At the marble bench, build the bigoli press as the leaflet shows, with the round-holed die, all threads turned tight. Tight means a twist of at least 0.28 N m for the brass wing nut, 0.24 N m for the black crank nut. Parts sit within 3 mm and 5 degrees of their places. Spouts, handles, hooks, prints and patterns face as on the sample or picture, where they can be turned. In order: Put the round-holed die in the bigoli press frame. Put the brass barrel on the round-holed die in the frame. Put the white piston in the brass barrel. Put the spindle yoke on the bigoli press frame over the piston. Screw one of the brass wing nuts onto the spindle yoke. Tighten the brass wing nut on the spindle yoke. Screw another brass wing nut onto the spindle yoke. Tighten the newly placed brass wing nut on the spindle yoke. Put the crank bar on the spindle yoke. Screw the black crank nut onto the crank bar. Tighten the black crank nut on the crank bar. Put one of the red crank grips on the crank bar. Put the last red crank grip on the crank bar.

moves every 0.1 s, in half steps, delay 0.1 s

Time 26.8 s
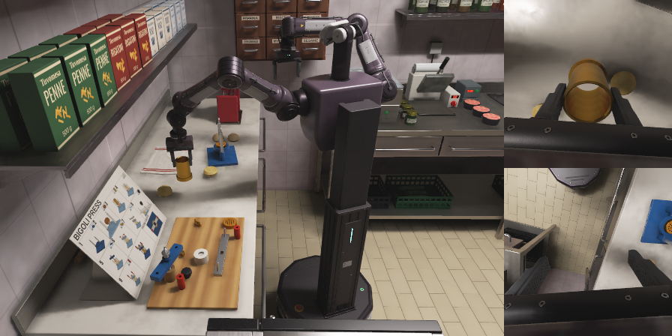C531 R539641699500600500405500469110e611576667 L420703598500600500401500483060e480594568

L503478606e467516542
L507478606e467518548
L511476605e468518552
L513476606e471514560
L520476606e475510565
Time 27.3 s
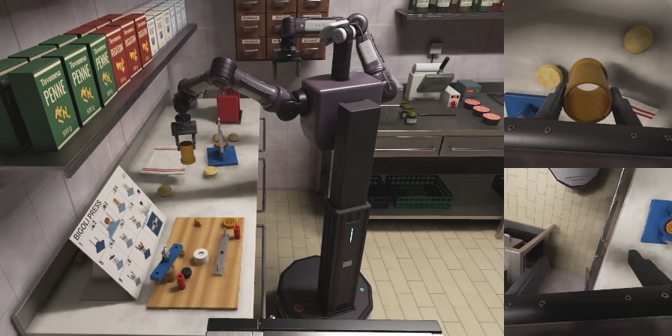C531 R539641699500600500405500469110e611576667 L420699628500600499402500482060e472597580

L524478604502500499500e483504570
L529478602
L535478602
L543480599
L550482597
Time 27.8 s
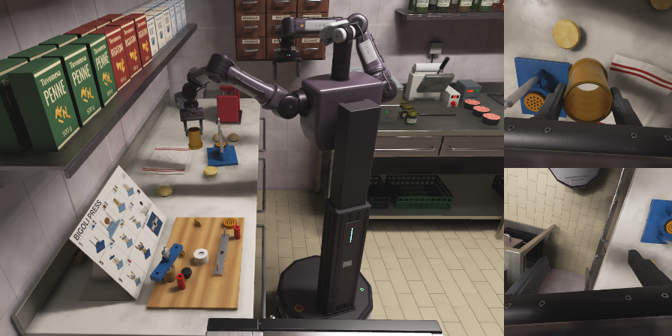C531 R539641699500600500405500469110e611576667 L426694657500600499402500482060e469598598

L559486591
L569494583
L576506568500498500500
L577516553
L565526532
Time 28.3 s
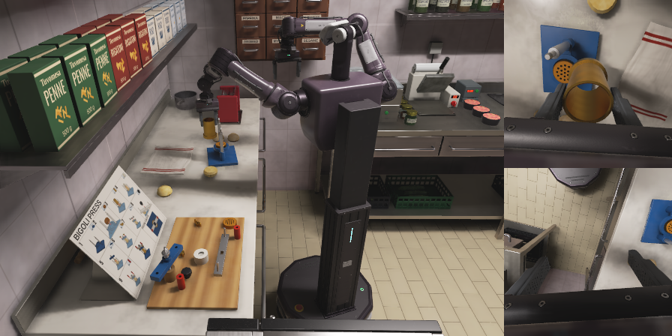C531 R539641700500600500405500469110e611576667 L442694681500600499402500481060e471597614

L548534514
L527536503
L512530498
L504514499
hold
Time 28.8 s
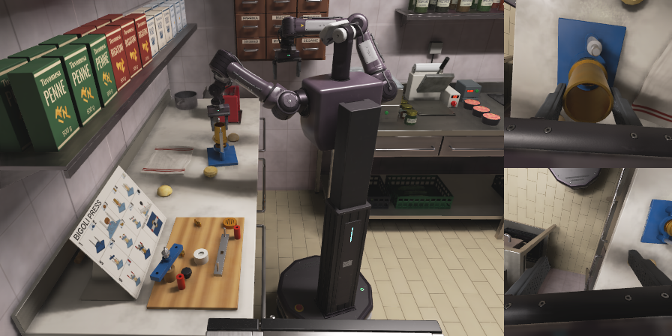C531 R539641699500600500405500469110e611576667 L453704686500600499402500481060e470600619

hold
hold
hold
L503494497
L503500497503500501500
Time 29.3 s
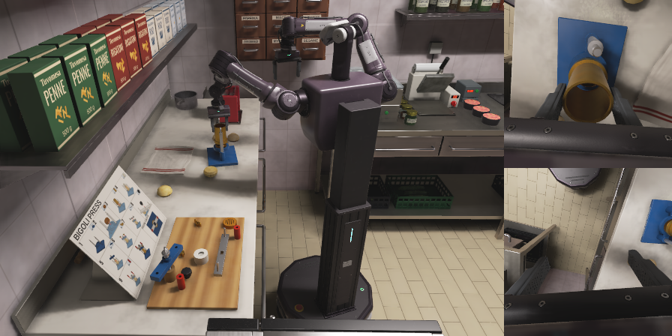C531 R539641699500600500405500469110e611576667 L453705686500600499402500481060e470601619

L501510497
L501518497
L503520497
L504512499
L504502499
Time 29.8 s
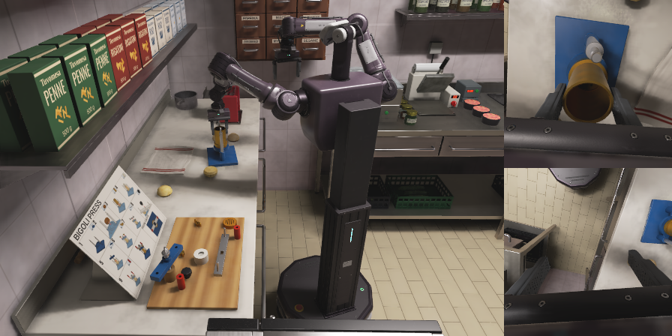C531 R539641699500600500405500469110e611576667 L453710686500600500402500481060e468603619

hold
hold
L503498497502500499515
hold
L504496499
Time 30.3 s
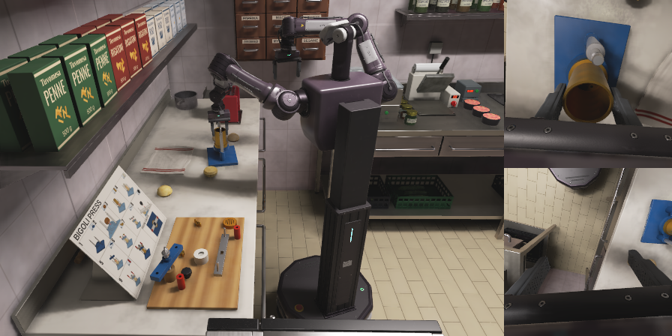C531 R539641699500600500405500469110e611576667 L453711686500600501402500481060e468603619

hold
hold
hold
hold
hold
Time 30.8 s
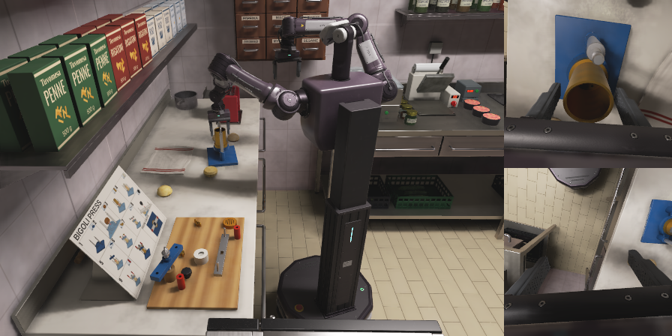C531 R539641699500600500405500469110e611576667 L453710686500600501402500481075e468603619

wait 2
L503480497
L503460497500500500496
L500440496
L498428490e518468491
L488428479
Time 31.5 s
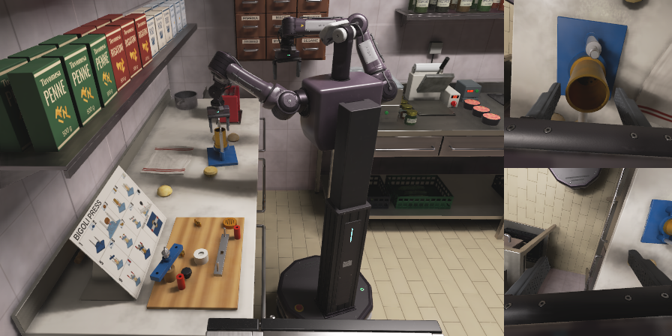C531 R539641699500600500405500469110e611576667 L453703686500600501402501481072e469600617

L476438464
L462452444498502501500
L453464426498504501500
L449478414500504500500
L450488405500506500500
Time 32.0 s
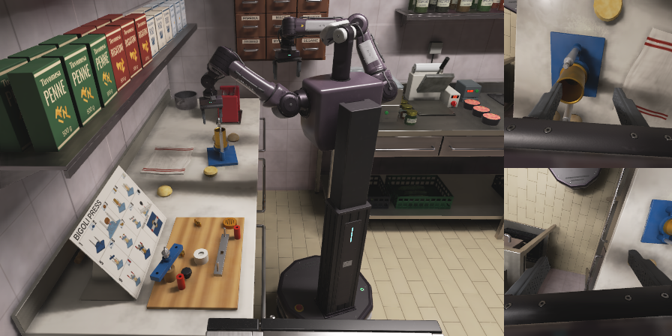C531 R539641699500600500405500469110e611576667 L444688674500600501401500483071e471594605

L453496402498508501500
L457502401498508501500
L460508402499508503500e506504447
L461512401499508503500e510500452
L465512398498510501500e513498455
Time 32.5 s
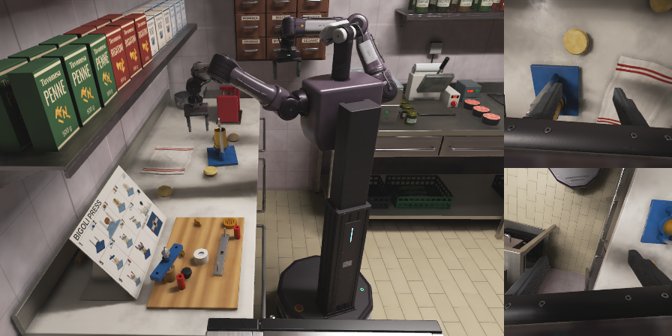C531 R539641699500600500405500469110e611576667 L431688648500600501401501490071e471596586

L470514396498510501500e516498458
L474516395500508500500e518496461
L478516393500508500500
L480516394498508501500
L485518395498510501500
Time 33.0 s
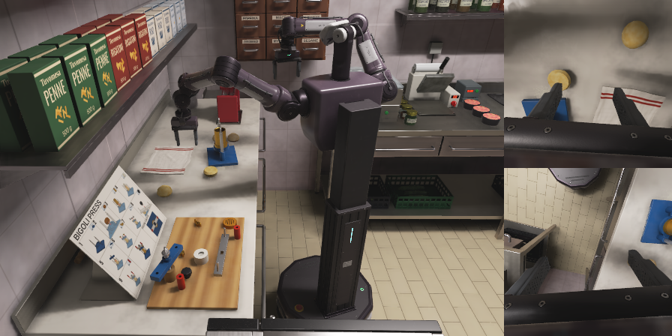C531 R539641699500600500405500469110e611576667 L421692619501600501400501499071e477595573

L489518395499510503500
L493518394499508503500
L495518393500508500500
L499518394500508500500
L504518394498510501500
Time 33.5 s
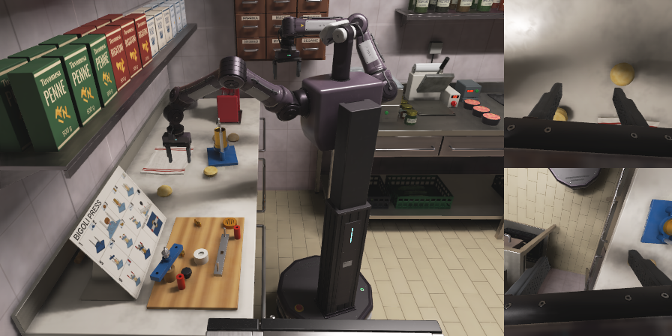C531 R539641699500600500405500469110e611576667 L418698590500600501400500507071e483594565

L507518393498510501500
L512518393500508500500
L516518394500508500500
L519516395499508503500
L523516395499510503500
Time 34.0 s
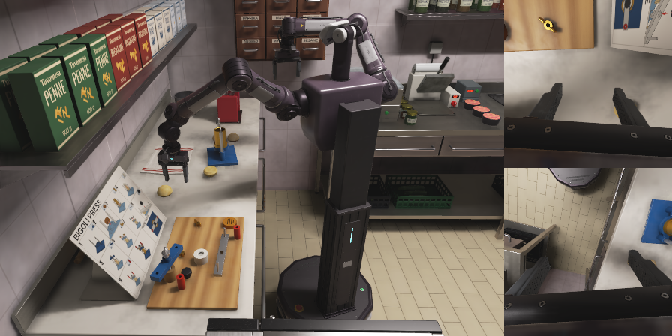C531 R539641699500600500405500469110e611576667 L419704561501600500401501516071e487594559

L528516396500510500500
L530516397500508500500
L533516398498508501500
L537516399498510501500
L542516399500508500500
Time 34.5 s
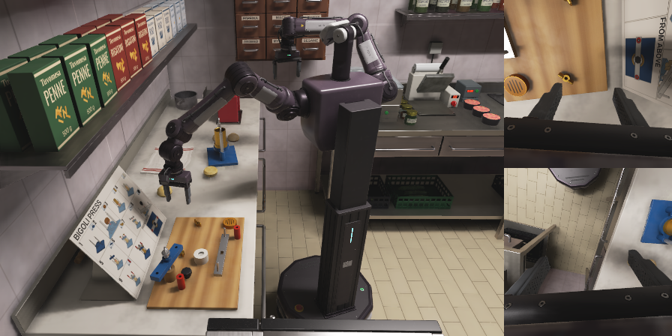C531 R539641699500600500405500469110e611576667 L426709533500600500403500525071e491596554

L545518402500508500500
L548520405500508500500
L551522407
L552528410498504501500
L553532419
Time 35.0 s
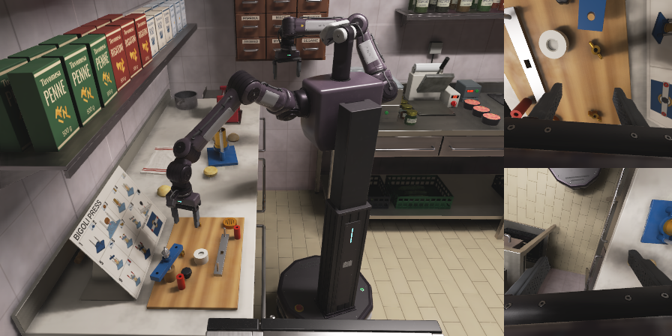C531 R539641699500600500405500469110e611576667 L439715506501600500405500531071e493602547

L545538437
L534542453
L519542476
L509536490
L504520499
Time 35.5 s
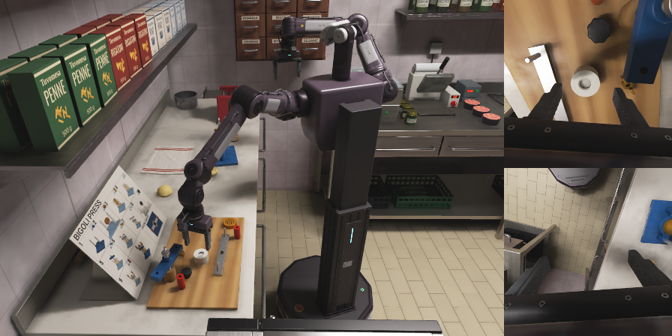C531 R539641699500600500405500469110e611576667 L448726490500600500405500533071e495612540

hold
hold
hold
L508514504503500501500
L509530507
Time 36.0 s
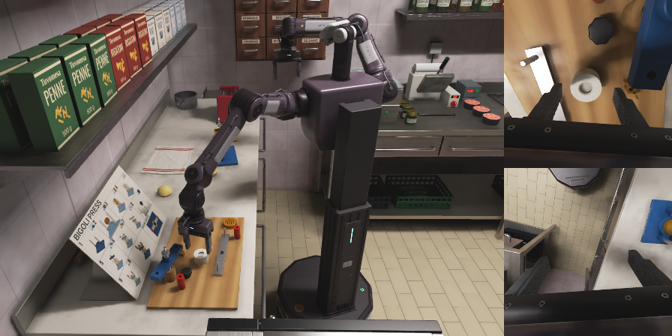C531 R539641699500600500405500469110e611576667 L449728490500600499405501533071e495613540

L508532505
L505526502
L504514500
L503504501
hold
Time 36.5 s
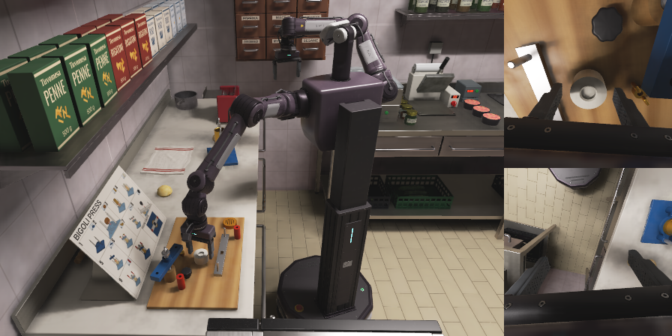C531 R539641699500600500405500469110e611576667 L450736492500600500405500533071e495618538

L503498501500500500460
L502498499500500500460
L502500499501500502460
hold
hold
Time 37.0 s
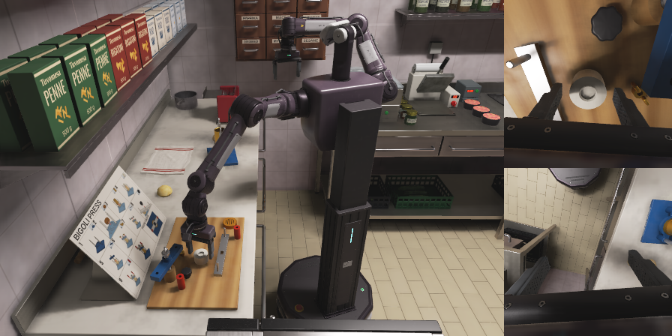C531 R539641699500600500405500469110e611576667 L450736492499600501405499533071e495618538

hold
hold
L504498499500500500460
L504498499500500500460
L502498499500500500490
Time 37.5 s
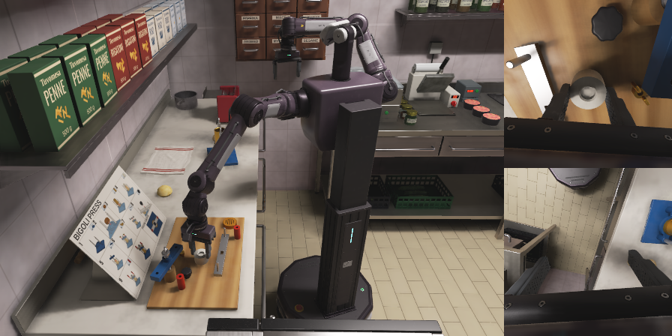C531 R539641699500600500405500469110e611576667 L450736492499600501406499533048e495618538

L502498499500500500490
L502498499500500500490
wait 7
L503498501
hold
hold
hold
L503480501
L501462504
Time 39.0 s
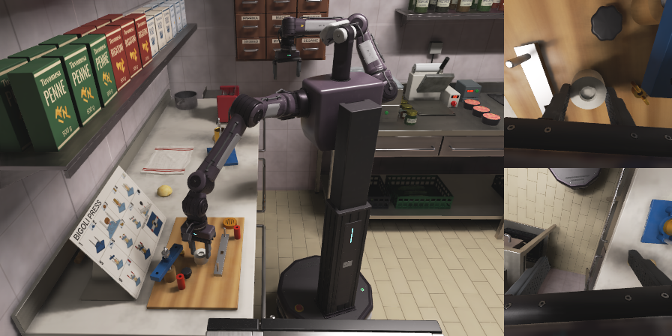C531 R539641699500600500405500469110e611576667 L450736492500600500406499533048e495618538

L500446513
L496440529
L491446550
L488456571
L481468588
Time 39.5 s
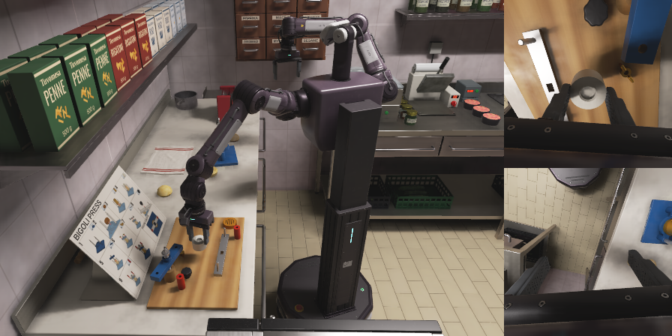C531 R539641699500600500405500469110e611576667 L448723498499600500406499533048e497605542

L476478598
L476488603
L477492605
L477496605
L479496604
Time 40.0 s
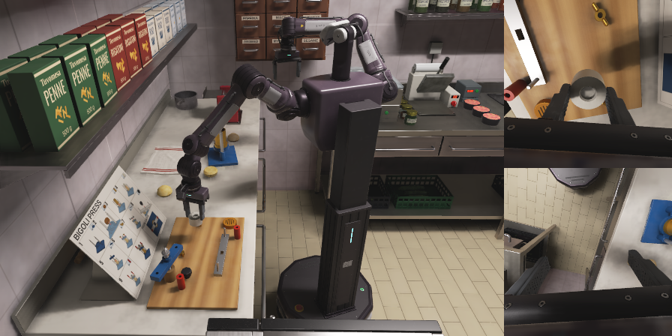C531 R539641699500600500405500469110e611576667 L442718526499600500406499533048e497596549

L479498604
L477496605
L479494604
L481492605
L484488606500498500500
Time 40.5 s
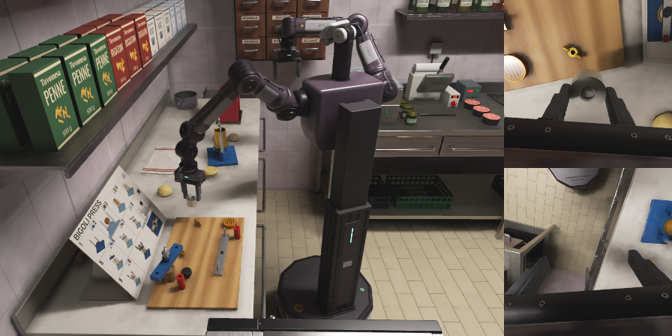C531 R539641699500600500405500469110e611576667 L435717555499600500405499533048e492594554

L487484605
L489478604
L494474605
L498468603
L502462599
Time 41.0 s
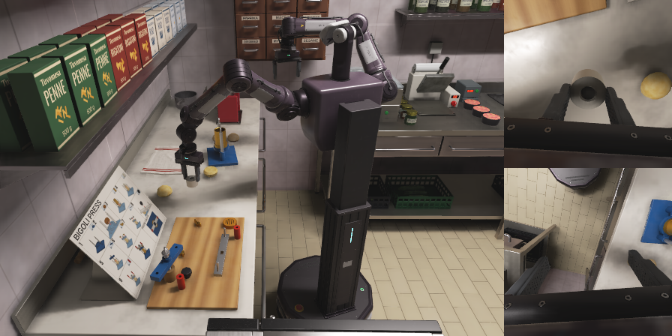C531 R539641699500600500405500469110e611576667 L431712584499600500405500532048e486595559

L506458598
L511456598
L516454596
L520450595
L522450594500498500500
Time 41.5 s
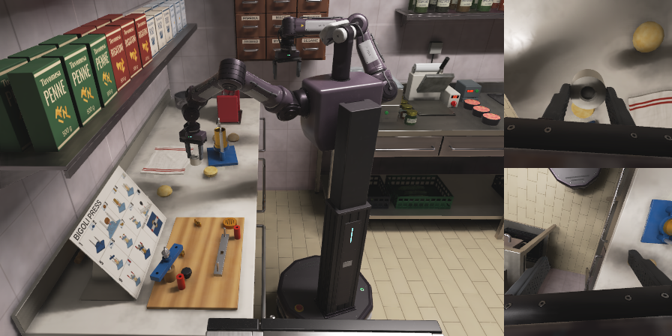C531 R539641699500600500405500469110e611576667 L432701612499600500405499532048e481595565

L524452594
L528454594e475500548
L529456596e478496555
L532458597502500499500e478498561
L532460597e482494566
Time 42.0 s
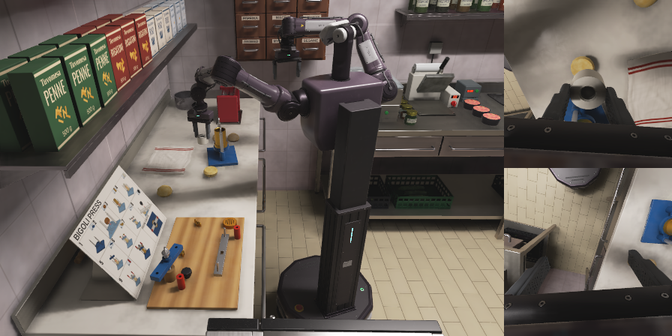C531 R539641699500600500405500469110e611576667 L438689639499600499405500531048e475595576

L534466598e490486576
L535472600
L535482602
L535492600
L533508590
